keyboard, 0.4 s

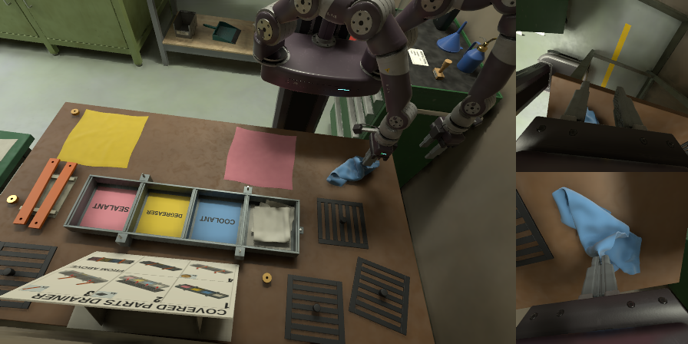R 446 723 514, 1 100 -2, 15 1 99, 3. L 665 695 556, 0 100 0, 7 0 -100, 40. Base. Camera 812, 7 85 53, 100 -8 0

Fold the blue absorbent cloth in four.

R> a34 r1 w10 q11 x2 L> a35 f12 q8
